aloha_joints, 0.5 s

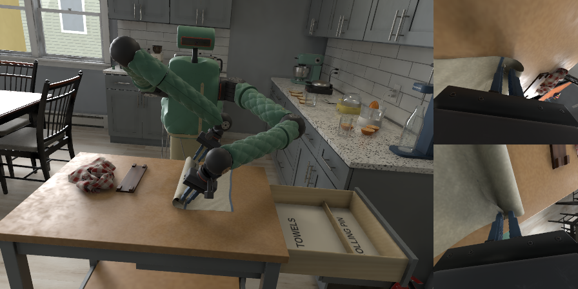R joints 116 7 -121 120 -79 87 -68, 552 28 896, 12 -52 -85, -21 -85 49, 13. L joints 85 25 -87 75 115 -77 42, 887 -16 894, -24 -47 -85, 0 -87 49, 13. Torso joints 589. Base. Camera 1784 -22 1473, -92 10 -37, 8 99 8
[1.478, 0.439, -1.526, 1.309, 2.004, -1.341, 0.739, 0.12, 2.033, 0.119, -2.112, 2.090, -1.371, 1.511, -1.179, 0.12, 0.589, 0.000, 0.000, 0.000]

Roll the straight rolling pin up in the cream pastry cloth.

[1.483, 0.532, -1.472, 1.395, 2.133, -1.267, 1.112, 0.12, 2.126, 0.313, -2.103, 2.126, -1.329, 1.476, -1.057, 0.12, 0.589, 0.000, 0.000, -0.001]
